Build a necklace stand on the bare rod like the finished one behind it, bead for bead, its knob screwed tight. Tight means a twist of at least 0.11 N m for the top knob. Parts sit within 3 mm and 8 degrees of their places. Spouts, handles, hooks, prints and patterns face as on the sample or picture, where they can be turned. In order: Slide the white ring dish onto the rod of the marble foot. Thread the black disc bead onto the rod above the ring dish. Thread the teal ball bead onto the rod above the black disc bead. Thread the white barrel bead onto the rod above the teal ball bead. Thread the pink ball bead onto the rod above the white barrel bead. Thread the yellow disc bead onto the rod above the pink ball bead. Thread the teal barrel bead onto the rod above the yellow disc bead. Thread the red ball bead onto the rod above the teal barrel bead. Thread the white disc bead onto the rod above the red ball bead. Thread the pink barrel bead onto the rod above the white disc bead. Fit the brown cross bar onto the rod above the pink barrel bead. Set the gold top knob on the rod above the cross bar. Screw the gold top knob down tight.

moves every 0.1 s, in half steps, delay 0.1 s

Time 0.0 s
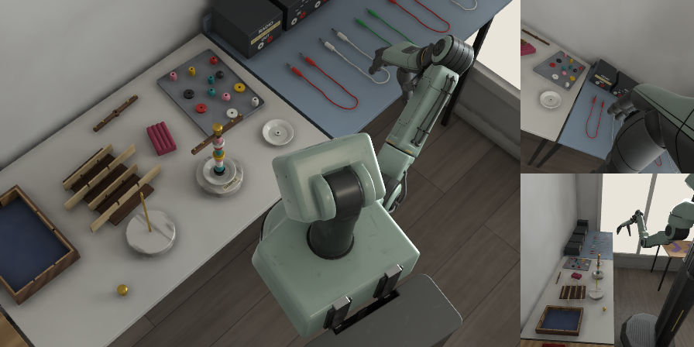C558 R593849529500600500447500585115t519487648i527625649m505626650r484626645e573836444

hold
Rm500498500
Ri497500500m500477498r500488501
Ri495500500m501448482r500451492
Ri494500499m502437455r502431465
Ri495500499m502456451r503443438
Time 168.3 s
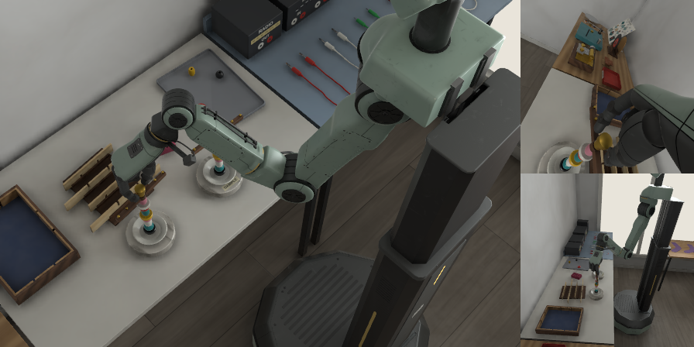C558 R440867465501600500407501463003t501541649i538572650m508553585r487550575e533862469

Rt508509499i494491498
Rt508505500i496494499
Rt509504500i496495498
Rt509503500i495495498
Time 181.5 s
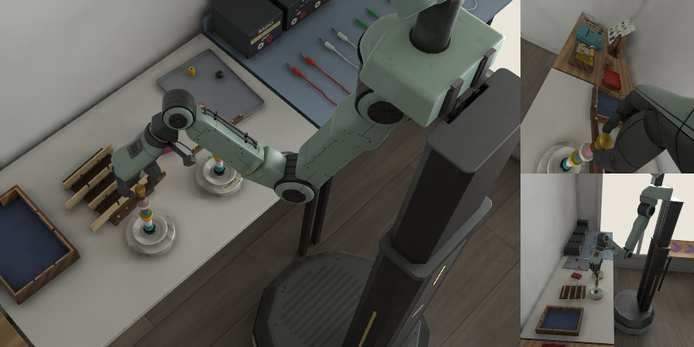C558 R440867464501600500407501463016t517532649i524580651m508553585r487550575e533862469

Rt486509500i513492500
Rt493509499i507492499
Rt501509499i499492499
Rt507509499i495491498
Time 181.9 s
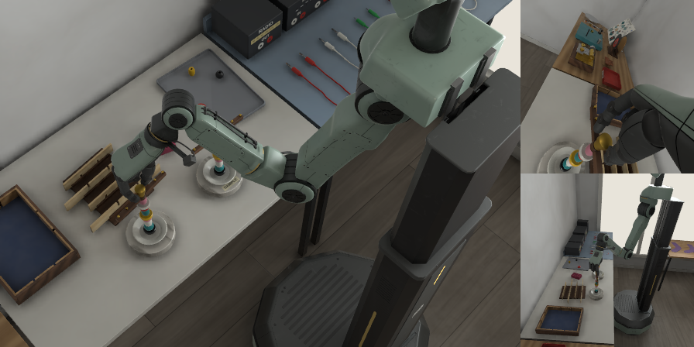C558 R440867464501600500407501463002t502542649i538571650m508553585r487550575e533862469

Rt507508499i494491498
Rt508504500i496495499
Rt508503500i496495498
Rt509503500i495496498
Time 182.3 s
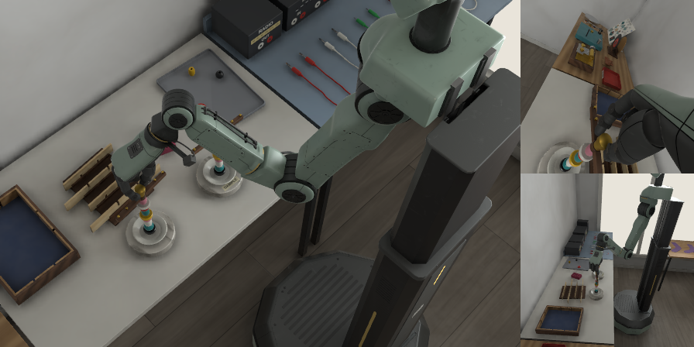C558 R440867464501600500407500463000t506543649i534569651m508553585r487550575e533862469

Rt509503499i494496498
Rt511504498i494495497
Rt511505498i494494497
Rt511507498i494494498
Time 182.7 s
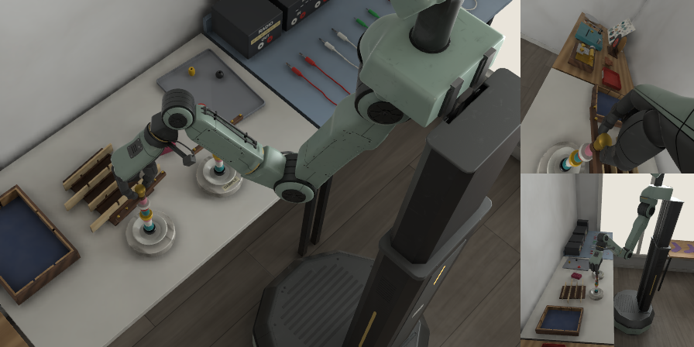C558 R440867465501600500407500463006t511538649i528574651m508553585r487550575e533862469

Rt510508498i495493498
hold
Rt503498500i498502500
Rt501495500i499505500
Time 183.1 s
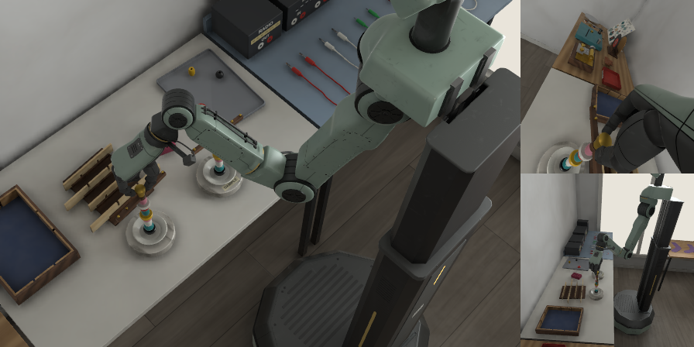C558 R440867465500600500407500463010t518536649i521576651m508553585r487550575e533862469

Rt499496500i501504500
Rt493499500i508501500
Rt487504500i513497500
Rt485508500i515493500
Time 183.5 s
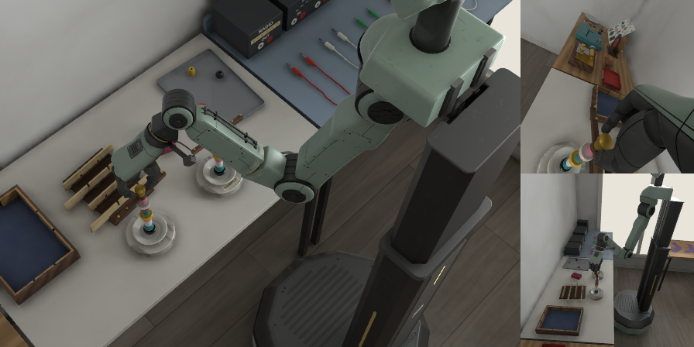C558 R440867464501600500407500463015t514532649i526579651m508553585r487550575e533862469

Rt490509499i509492499
Rt498509499i502492499
R501500502t505509499i496491498
Rt507509499i494491498
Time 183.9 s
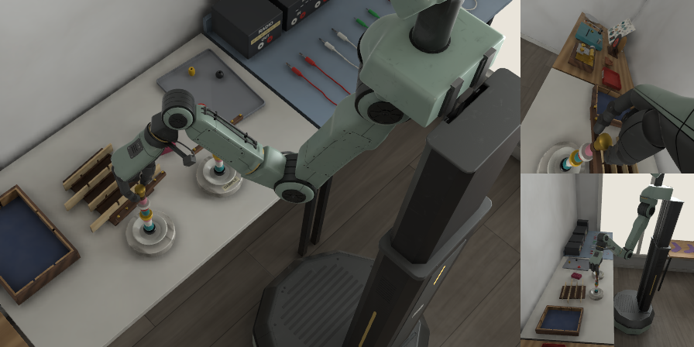C558 R440867464501600500407501463000t503543649i537570650m508553585r487550575e533862469

Rt508505500i496494499
Ri496495499
Rt508503500i495495498
Rt509503499i494495498
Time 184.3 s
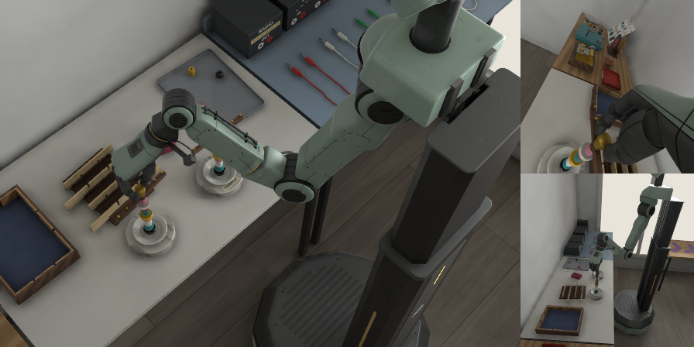C558 R440867465500600500407500463000t506543649i534570651m508553585r487550575e533862469

Rt511504498i494495497
Rt511505498i493495497
Rt511506498i493494497
Rt510508498i494493498
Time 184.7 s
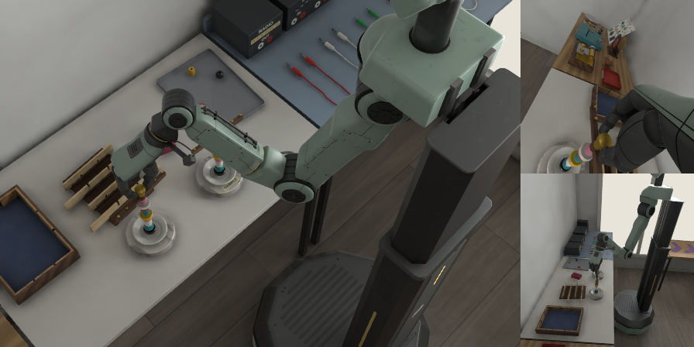C558 R440867465501600500407500463008t512537649i526575651m508553585r487550575e533862469

Rt508509498
Rt503499500i498501500
R501500497t501496500i500504500
Rt500495500
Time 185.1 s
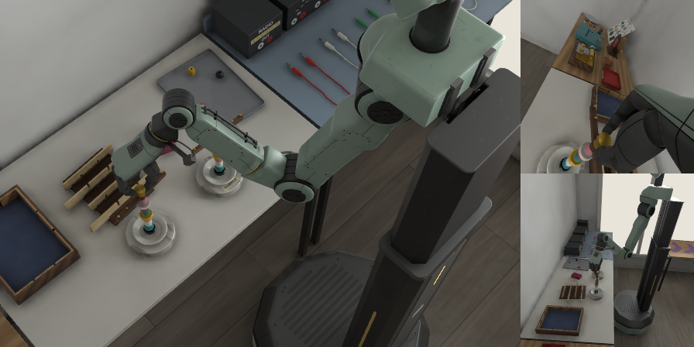C558 R440867465500600500407500463011t519535649i521577651m508553585r487550575e533862469

Rt495497500i505502500
Rt489502500i511498500
Rt484507500i514494500
Rt486509499i512492499
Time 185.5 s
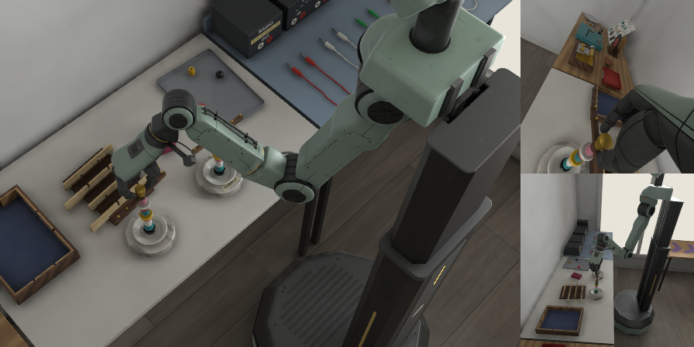C558 R440867464501600500407501463014t511533650i530579651m508553585r487550575e533862469

Rt495509499i505492499
Rt503509499i498492499
Rt508509499i495491498
Rt508505500i495494499
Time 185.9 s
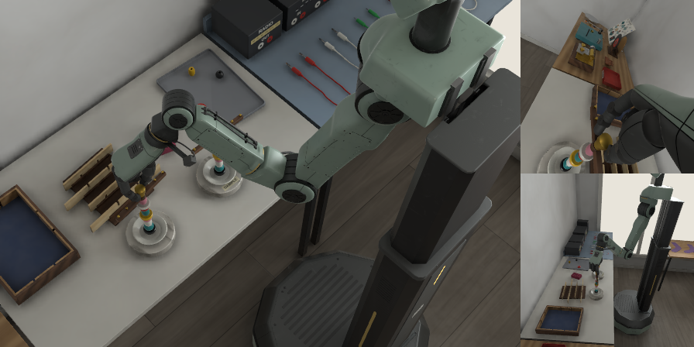C558 R440867464501600500407501463000t503544649i536569650m508553585r487550575e533862469

hold
Rt508504500i496495498
R500500500t509504499i495495498
Rt510504499i494496498
